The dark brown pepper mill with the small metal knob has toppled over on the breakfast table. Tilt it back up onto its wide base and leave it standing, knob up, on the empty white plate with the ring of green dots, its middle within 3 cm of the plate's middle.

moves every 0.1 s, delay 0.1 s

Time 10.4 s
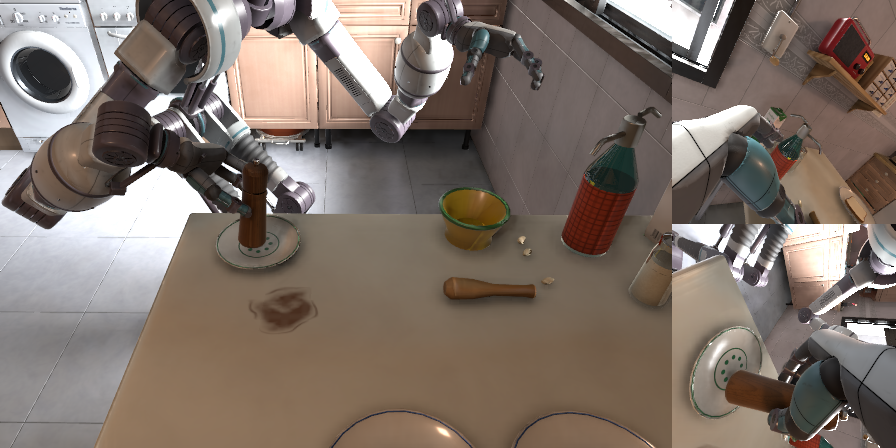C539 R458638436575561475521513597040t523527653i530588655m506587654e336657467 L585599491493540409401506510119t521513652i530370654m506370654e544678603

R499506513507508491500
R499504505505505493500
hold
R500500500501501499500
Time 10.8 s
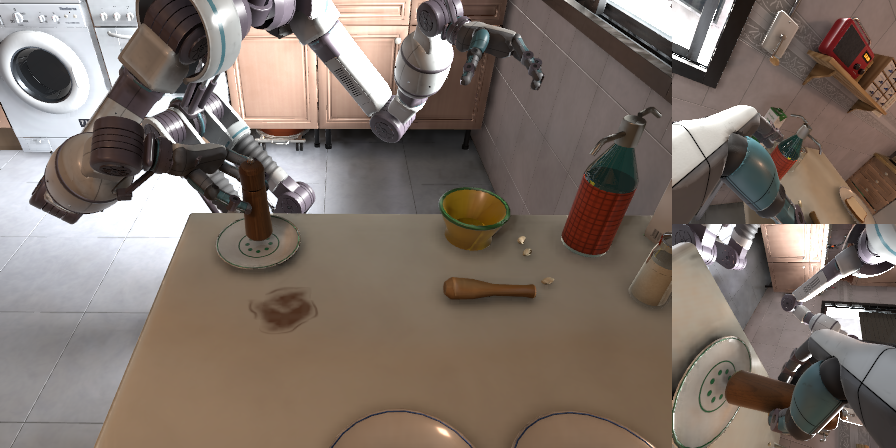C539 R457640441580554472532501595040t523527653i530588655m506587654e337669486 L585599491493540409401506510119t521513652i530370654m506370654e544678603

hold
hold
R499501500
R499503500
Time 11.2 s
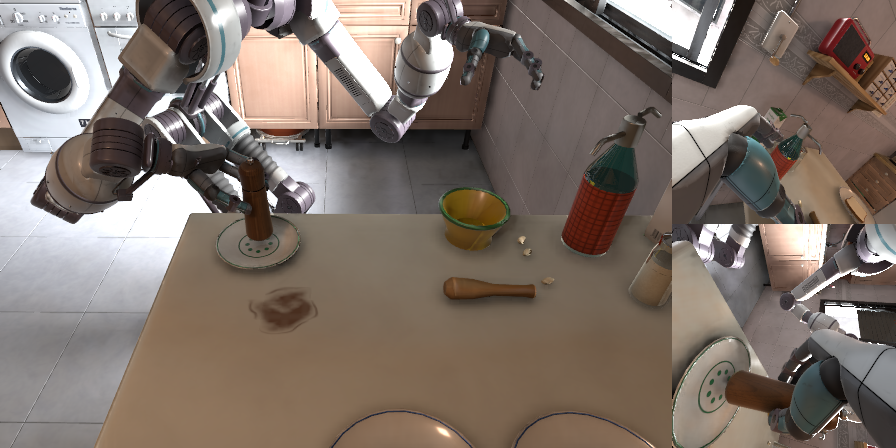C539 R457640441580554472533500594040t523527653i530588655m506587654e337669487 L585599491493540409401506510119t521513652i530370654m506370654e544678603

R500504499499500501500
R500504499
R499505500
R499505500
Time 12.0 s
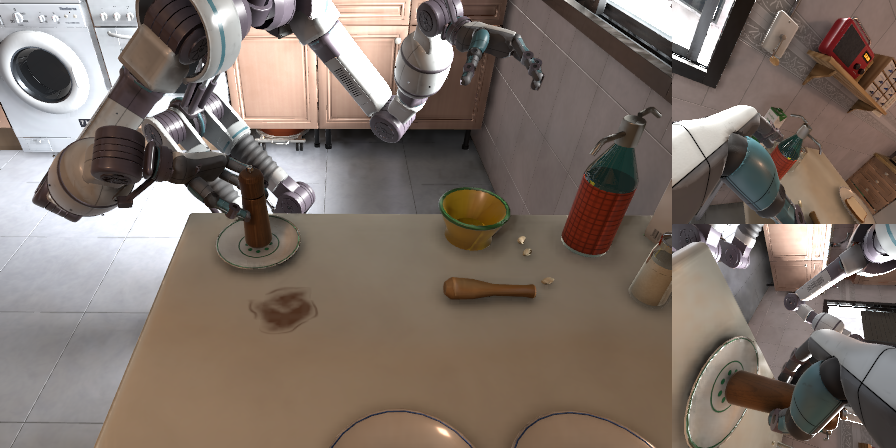C539 R457644440579554471533502594040t523527653i530588655m506587654e336670489 L585599491493540409401506510119t521513652i530370654m506370654e544678603

R500504500
R500503500
R500502500t499525494
R499501500
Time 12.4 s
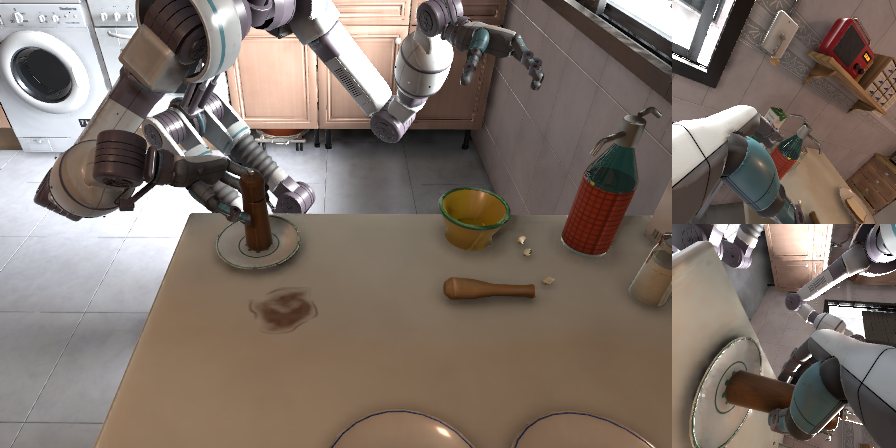C539 R457646440579554471533502594040t523527653i530588655m506587654e336670490 L585599491493540409401506510119t521513652i530370654m506370654e544678603

R499501500
R500501500
R500501500
R500500500
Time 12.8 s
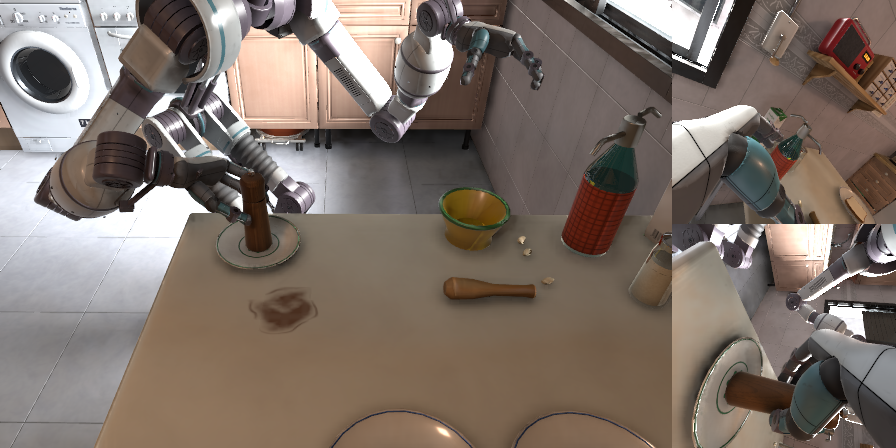C539 R457646440579554471533502594040t521527653i530587655m506588654e336670491 L585599491493540409401506510119t521513652i530370654m506370654e544678603

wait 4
Rt502525494m500491497
Rt502519496i500487497m500493498
Rt500507499i500496499m500498499
Rt500499500i500501500m500501500
hold
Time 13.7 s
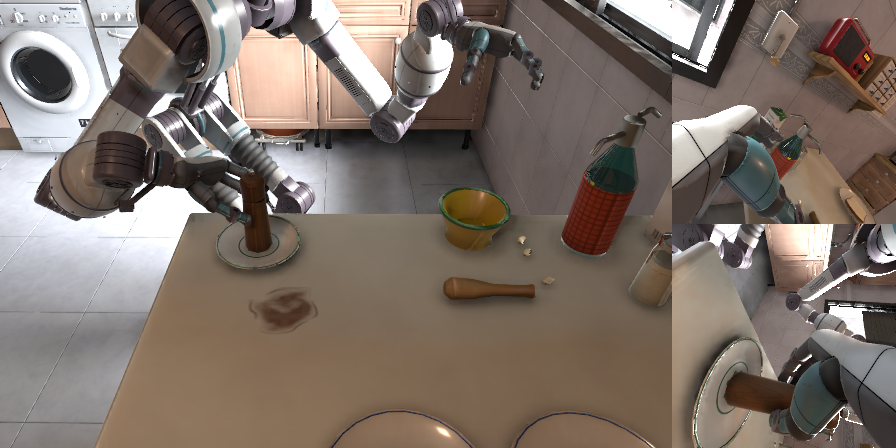C539 R457646440579554471533502594042t521525653i530588655m506588654e336670491 L585599491493540409401506510119t521513652i530370654m506370654e544678603

Ri500501500m500501500
Rt500500499i500501500m500501500
Rt500498500i500503500m500503500
Rt500495500i500506500m500506500
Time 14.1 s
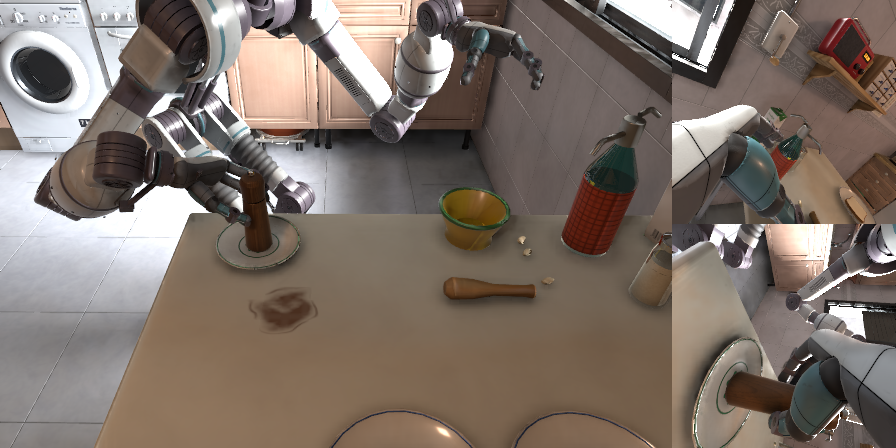C539 R457646440579554471533502594045t521524653i530590655m506590655e336670491 L585599491493540409401506510119t521513652i530370654m506370654e544678603

Rm500505500
Rt500498500i500503500
R500499500
R496497502t501497500i500504500m500504500
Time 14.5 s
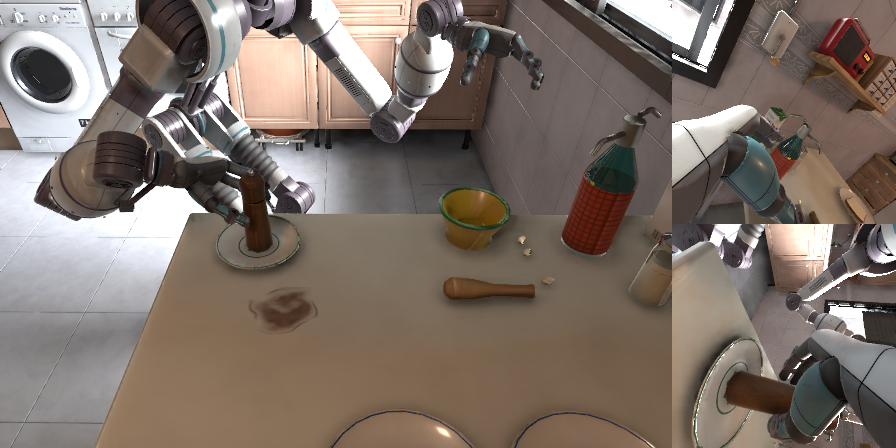C539 R457646440579554471533502594054t521520653i530595655m506595655e336670491 L585599491493540409401506510119t521513652i530370654m506370654e544678603

R491493504t501494500i500507500m500507500
R485488506t500491500i500510500m500510500
R480482507t500490500i500510500m500510500
R475476509t500493500
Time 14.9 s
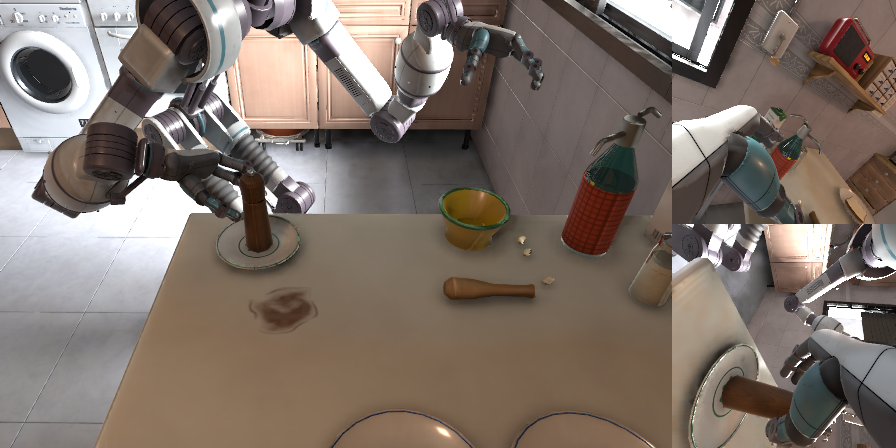C539 R452642442579554471533502594069t521513653i530603655m506603655e335670493 L585599491493540409401506510119t521513652i530370654m506370654e544678603

R473471510
R474468510m500501500
R476467509e493492497
R480472507e495492495
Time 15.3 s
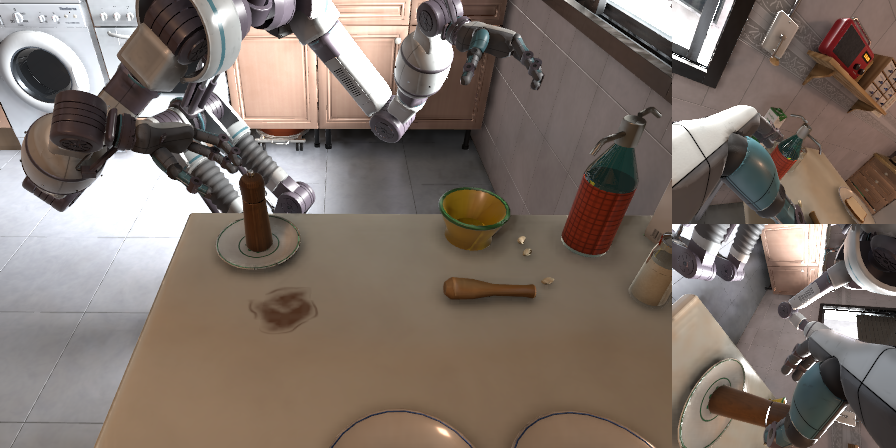C539 R440629446579554471533502594079t521508653i530608655m506608655e330666495 L585599491493540409401506510119t521513652i530370654m506370654e544678603

R486478505e496494494
R492487503500499500500e498496495
hold
R500500500500500500500
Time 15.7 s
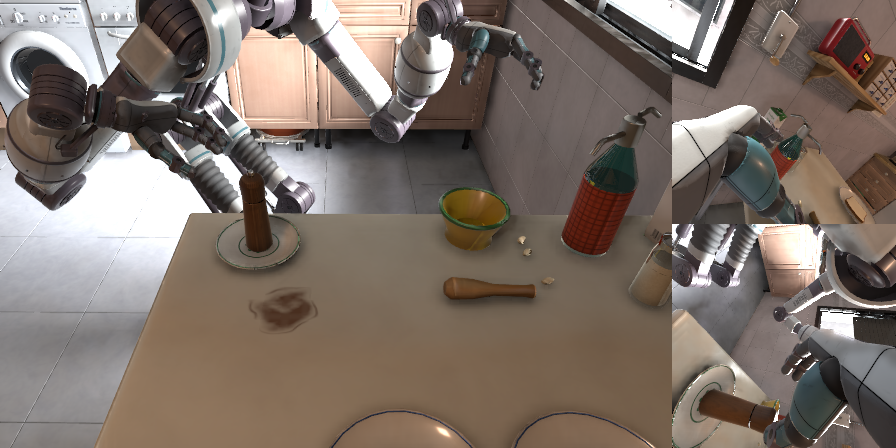C539 R435621448579554471533502594080t521508653i530608655m506608655e328663493 L585599491493540409401506510119t521513652i530370654m506370654e544678603

hold
hold
hold
hold
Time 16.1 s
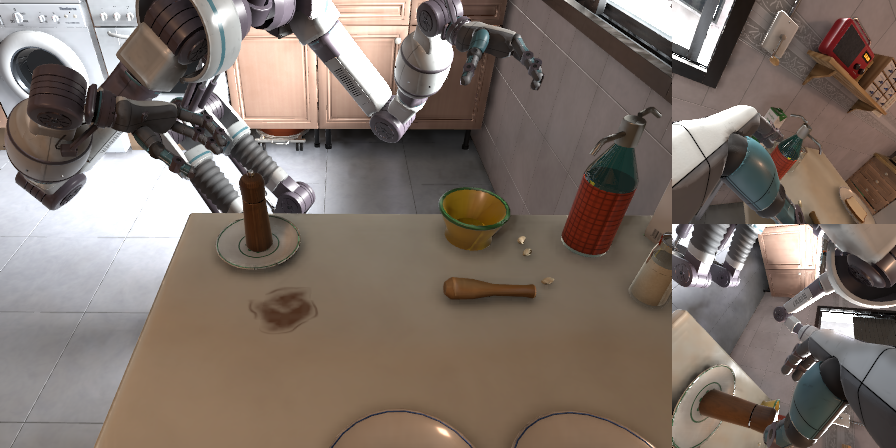C539 R435621448579554471533502594080t521508653i530608655m506608655e328663493 L585599491493540409401506510119t521513652i530370654m506370654e544678603

hold
hold
hold
hold
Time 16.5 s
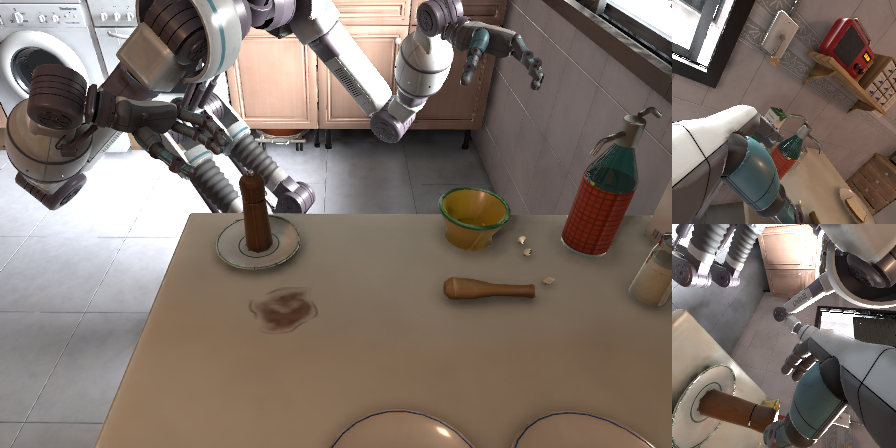C539 R435621448579554471533502594080t521508653i530608655m506608655e328663493 L585599491493540409401506510119t521513652i530370654m506370654e544678603

done
